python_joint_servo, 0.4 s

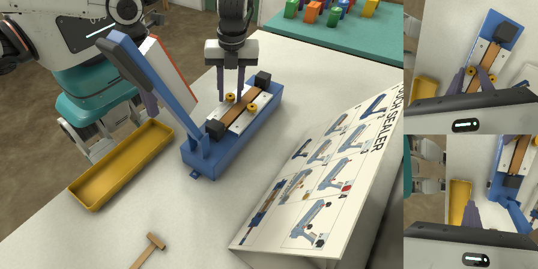R joints 136 18 -120 106 -49 70 -25, 383 -56 955, 0 0 -100, 100 7 0, 0. L joints 112 35 -106 99 107 -84 6, 462 156 901, -1 0 -100, 81 59 0, 39. Torso joints 269. Camera 804 -300 1385, -48 46 -75, 74 67 -6
right.servo_j([2.375, 0.306, -2.091, 1.848, -0.855, 1.228, -0.441])
right.gripper.move(0.000)
left.servo_j([1.948, 0.617, -1.857, 1.725, 1.869, -1.471, 0.109])
left.gripper.move(0.039)
torso.move(0.269)

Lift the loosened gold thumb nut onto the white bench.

left.servo_j([1.904, 0.627, -1.799, 1.727, 1.832, -1.508, -0.738])
